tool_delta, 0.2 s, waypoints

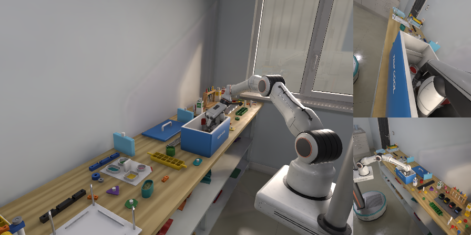R 264 597 1336, 2 100 0, -90 2 -44, 0, tips 25 51 155, 26 80 157, 9 64 89, -15 61 79, -32 60 72. Base. Camera 666, 1 35 94, 100 -2 0

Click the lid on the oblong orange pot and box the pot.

R500500500500500500505t500496500i500504500m500500500r500500499l501500500 B500500500
